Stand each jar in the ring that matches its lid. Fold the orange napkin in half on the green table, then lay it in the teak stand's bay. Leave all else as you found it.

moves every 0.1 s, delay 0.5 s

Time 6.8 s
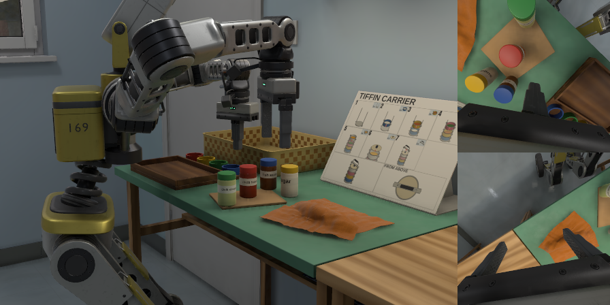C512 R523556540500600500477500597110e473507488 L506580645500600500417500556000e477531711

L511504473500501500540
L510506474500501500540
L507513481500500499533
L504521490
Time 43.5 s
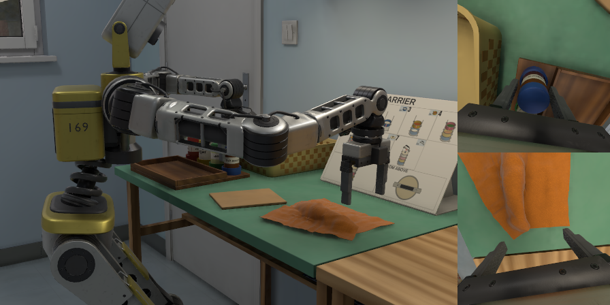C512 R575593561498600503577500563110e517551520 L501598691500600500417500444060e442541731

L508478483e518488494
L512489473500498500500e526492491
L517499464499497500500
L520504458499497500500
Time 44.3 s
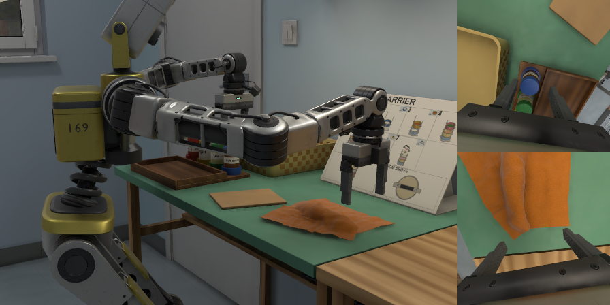C512 R575593561498600503577500563110e517551520 L505578684500600500418500443060e450534729

L521506454499497500500e534498467
L521507453499497499500e531498465
L521508454499497499500e529500462
L521511455499497499500
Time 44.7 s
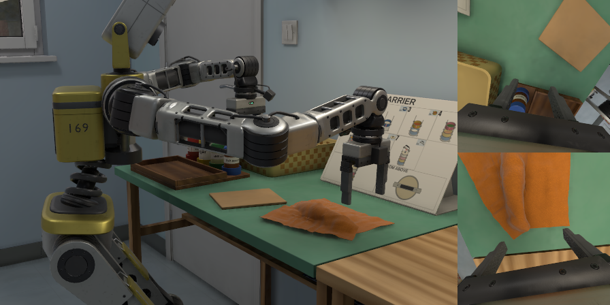C512 R575593561498600502577500563110e517551520 L514580664501600500421500438060e467533719

L520514456500498499500
L520516457500499499500
L519518459
R500501500 L517519463
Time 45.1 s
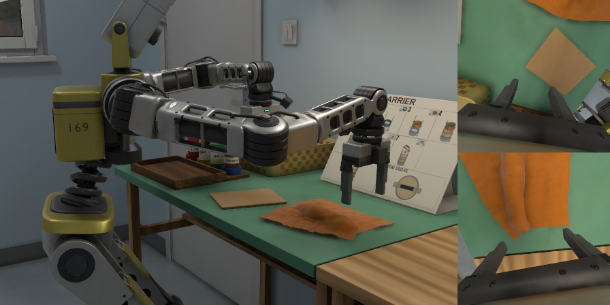C512 R575593561498600502577500563110e517551520 L523583643501600499424500434060e483533704

R500506500 L514517469
R500510500499500500460 L511514476
R500512500499500500460 L509510483
R500510500500500500468 L506506489
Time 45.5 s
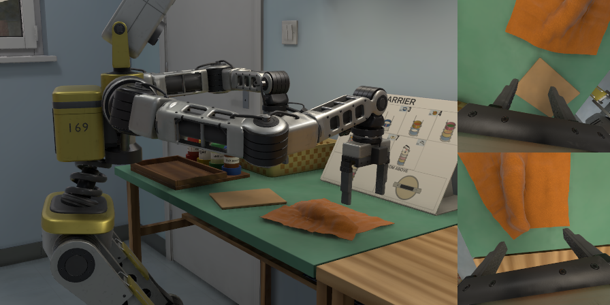C512 R575593561498600502577500563110e517551520 L532589623501600499427500432060e494535686

L502503495
R500501500 L500501499
L500500500
hold
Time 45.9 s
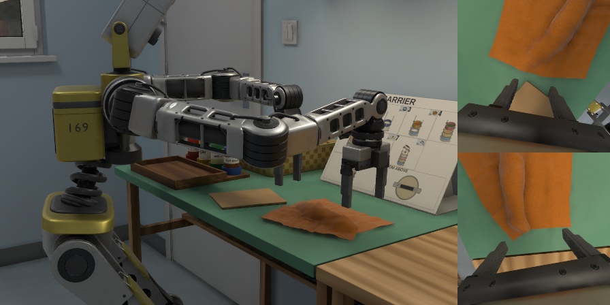C512 R575595561498600502577500563092e517552520 L538596609501600498427500432060e498539671

hold
hold
R493504498500502500497 L500500500500499500500
R487508494500503500500
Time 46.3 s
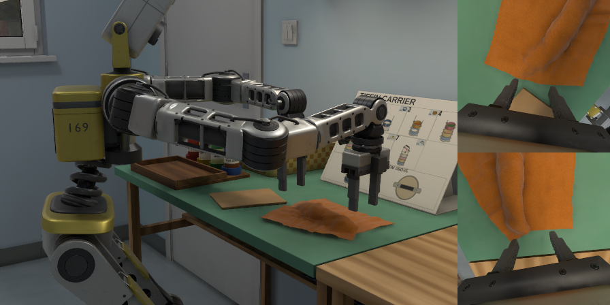C512 R575598561498600502577500563060e517553520 L540598606502600498427500432060e499540667

R482512491500504500500
R480516491500505500500
R486519494500504500500
R494520498
R499520499
R500517499
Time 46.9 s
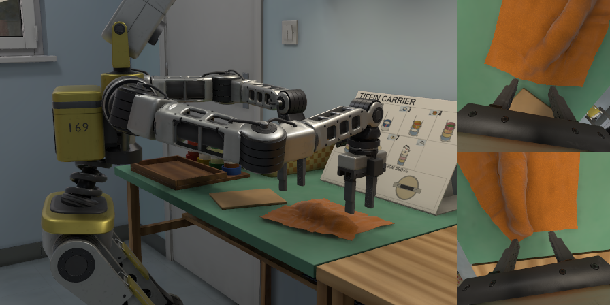C512 R572599560498600502579500561057e515554517 L540598606502600498427500431060e499540667

R497510499
R494503497500500500513
R493501496
R494501495500500500513
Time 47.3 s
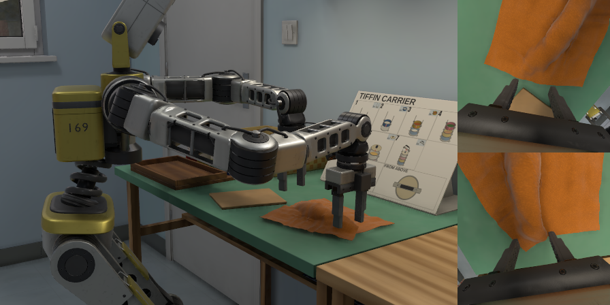C512 R566607557499600502582500557057e511557511 L540598606502600498427500431060e499540667

R493501495
R493501495500500501514
R493501495
R494501495500500500513
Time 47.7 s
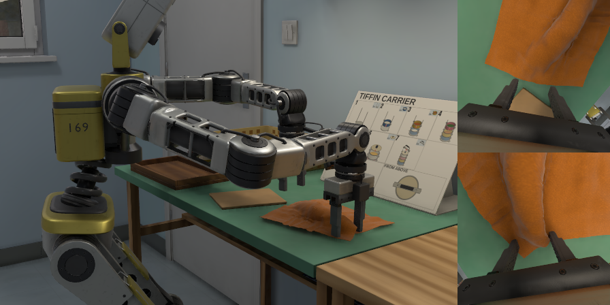C512 R565612557499600502582500557070e510559510 L540598606502600498427500431060e499540667

R493500496501500498500
R493499497502500497500
R492499496502500497500
R490499496502501498500
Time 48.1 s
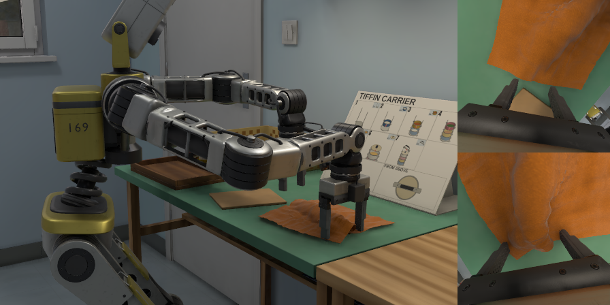C512 R562612555499600502582500557097e508559507 L540598606502600498427500431060e499540667

R488500496
R489499496
R494494497500500501500
R501486501499500501460
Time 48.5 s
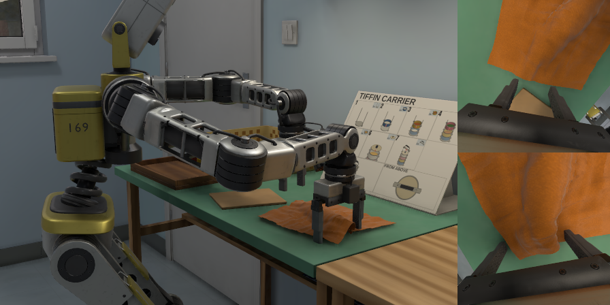C512 R559611553501600503582497557110e505558503 L540598606502600498427500431060e499540667

R509480506499500502460
R517478510499501502460
R523482513498502502483
R526487515
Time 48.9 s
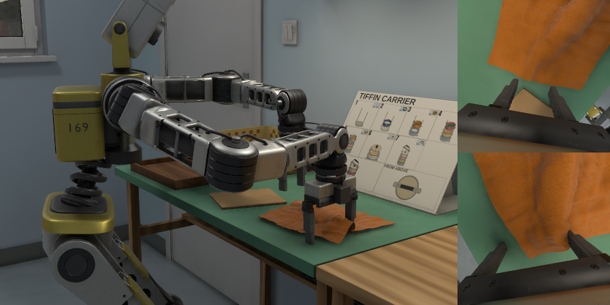C512 R554611551503600505582495557110e501558499 L540598606502600498427500431060e499540667

R522492513499501501500
R515495508
R507497504500501500500
hold
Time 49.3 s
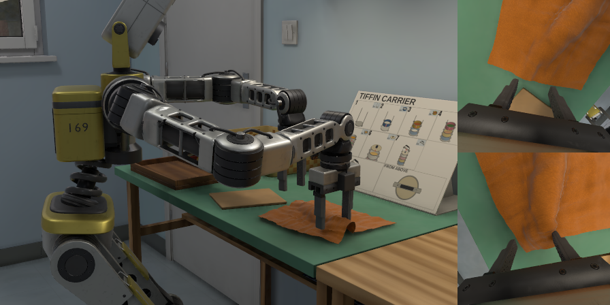C512 R558603553500600504583498556068e505556503 L540598606502600498427500431060e499540667

hold
hold
R506503502499500502460
R511507503497500503460
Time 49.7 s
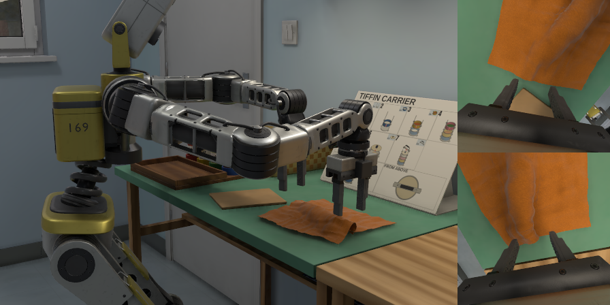C512 R567599559498600502584500555060e513555513 L540598606502600498427500431060e499540667

R513510504496500504461
R513513504496500504500
R509517503498500503500
R503519501
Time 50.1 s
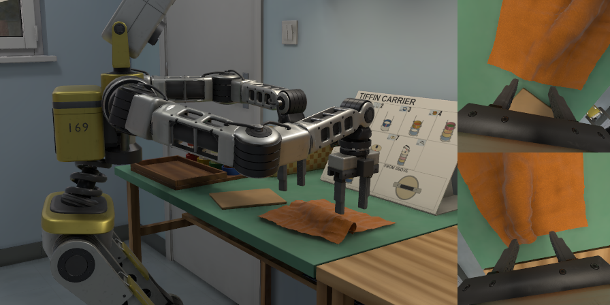C512 R568599559498600502584501554060e513555513 L540598606502600498427500431060e499540667

R500518499
R500515500
R498508499500500499500
R495502497500500499512
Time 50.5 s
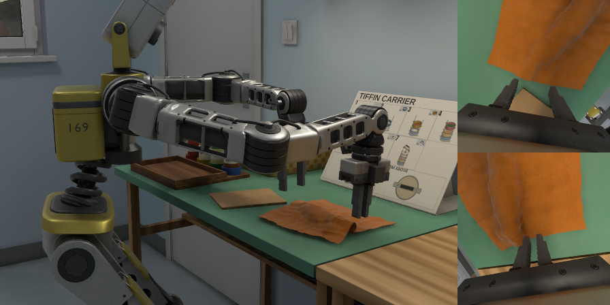C512 R573604561492600497584509554012e518555522 L540598606502600498427500431060e499540667

R494500496501500499500
R494501497501500499512 L500501500
R494500497 L499506499500501500500
R494500496501500499512 L497512498500503500500
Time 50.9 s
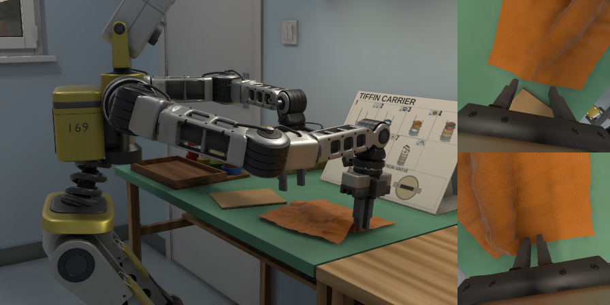C512 R574611561491600497584509554012e518557524 L540598606502600498427500431060e499540667

R494500496 L496518497500504500500
R495501496501500499511 L497521497500503500500
L497520498500502500500
R499502499501500499500 L498516498500502500500
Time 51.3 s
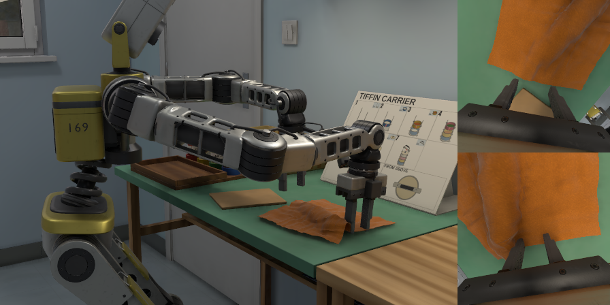C512 R571611560493600498584507554037e516558520 L540598606502600498427500431060e499540667

R500503500501501497500 L499515499
R500503500502501497500 L500513500
hold
hold
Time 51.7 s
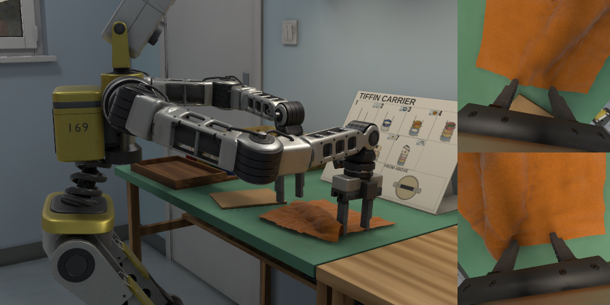C512 R569611558495600499584505554060e514559516 L538606605502600498424500435060e499544667

R500502500500500500500 L500505501
hold
hold
R500503499
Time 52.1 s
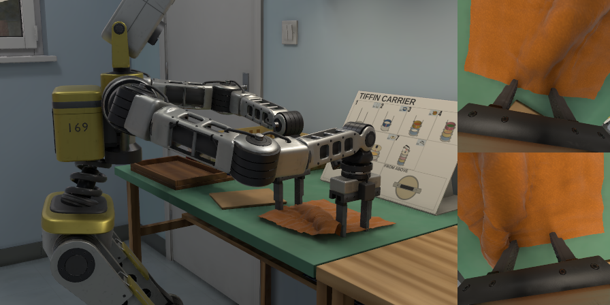C512 R569612558499600501585500553060e512559514 L538611605502600498423500436060e498547666

R500504499500500500493 L500505500501500500493
hold
L501505501501500500493
R501504500500500500493
L502505502500499500493
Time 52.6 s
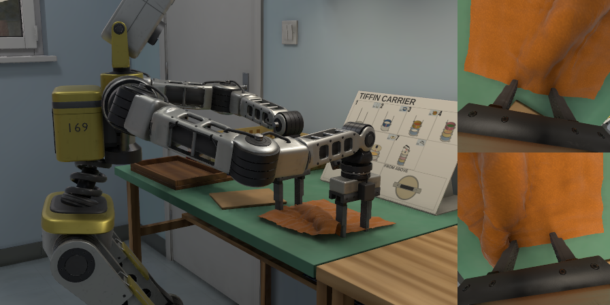C512 R569612558499600502585500553060e512559514 L538611605501600498423500436060e498547666

R501504500500500500493
L501505502501500500493
R501504500500500500493 L501505502501500500500
L501505501500500500493
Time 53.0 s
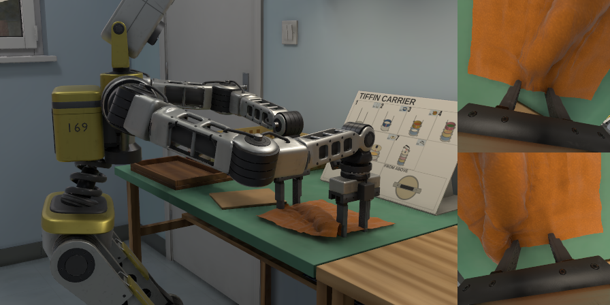C512 R568612558499600501585500553046e512559513 L537611604501600498423500436047e498547666

R501504500500500500493
L501505502501499500493
R501504500500500500493
L501505501500500500493
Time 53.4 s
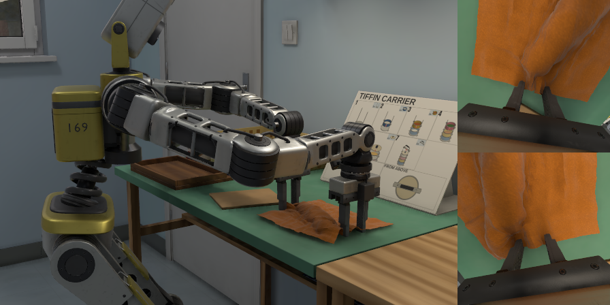C512 R569612558499600501585500553033e512559513 L538611604501600498423500436034e498547666

R501504500500500500493
L501505502501500500494
R501504501500500501495
L501505502500500500497
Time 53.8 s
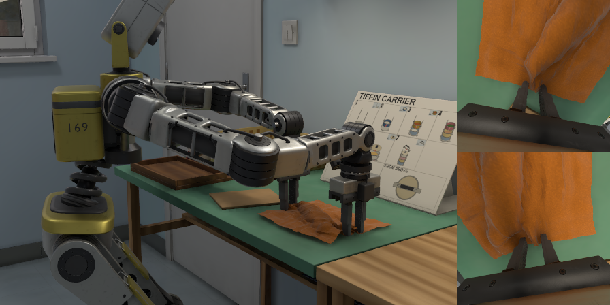C512 R569612558499600501585500553020e512559513 L538611604502600498423500436021e498547666

R500504500500499500497
L501505502501499500497
R500504500500500501497
hold
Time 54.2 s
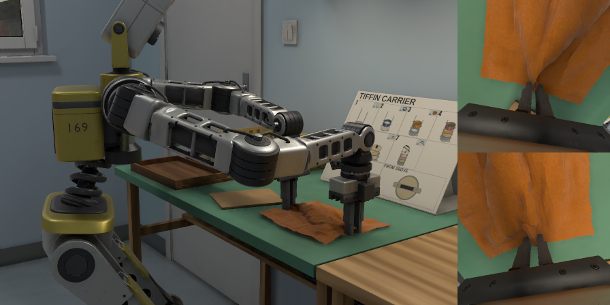C512 R569612558499600501585500553008e512559513 L538611604502600498423500436009e498547666

hold
R500504500500500500504
L501505502500500501504
hold
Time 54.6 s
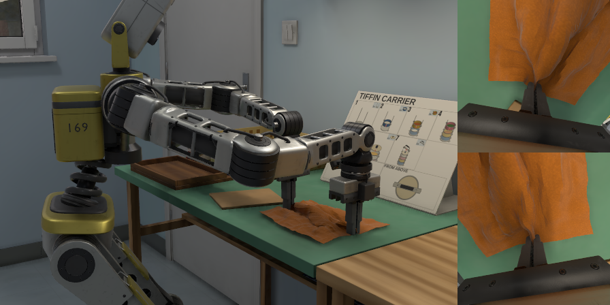C512 R569612558499600501584500554002e512559514 L538611604502600498423500436003e498547666

hold
hold
hold
R501498500 L502499503501501500500
R502491501 L503492503501503500500
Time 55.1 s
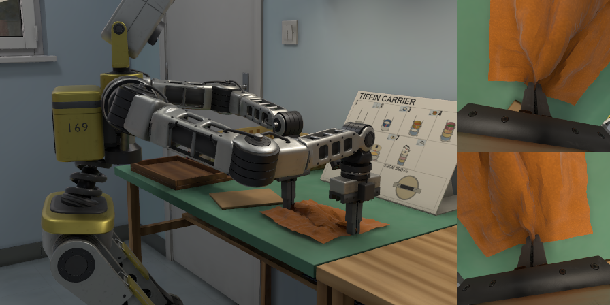C512 R569612558500600502584500554002e512559514 L538611604501600498423500436003e498547666

R503479502500499500500 L504481503500504500500
R504470503 L504471503500505500500
R507464505500499500500 L507465505500505500500
R510461507 L510461507500505500500
R512460508 L512460508
R513462508 L512462508
